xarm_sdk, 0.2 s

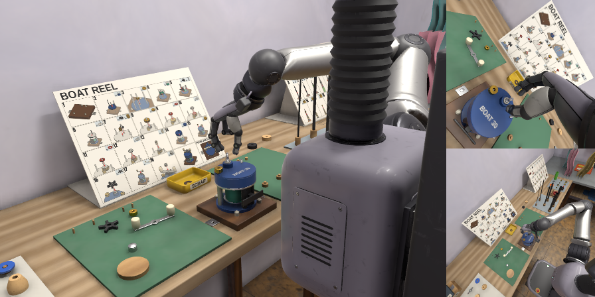R 408 -129 139, -1 0 -100, 99 17 -1, 29, tips 13 18 105, 20 60 105, 6 60 105, -9 34 56. Base. Camera -158 409 429, 69 -64 -35, -69 -72 -5
arm.set_servo_cartesian([408.1, -129.3, 139.2, -179.4, 0.1, 99.6])
arm.set_gripper_position(308)
arm.move_thumb(12.7, 18.1, 104.8)
arm.move_index(20.0, 59.8, 105.3)
arm.move_middle(5.8, 59.9, 105.4)
arm.move_ring(-8.8, 33.9, 55.5)
base.move(0.0, 0.0, 0.0)

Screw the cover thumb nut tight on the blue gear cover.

arm.set_servo_cartesian([408.3, -128.9, 141.9, -180.1, -0.1, 100.7])
arm.set_gripper_position(310)
arm.move_thumb(12.9, 18.1, 104.8)
arm.move_index(20.0, 59.9, 105.3)
arm.move_middle(5.8, 60.0, 105.4)
arm.move_ring(-8.4, 33.9, 54.9)
base.move(0.0, -0.1, 0.0)
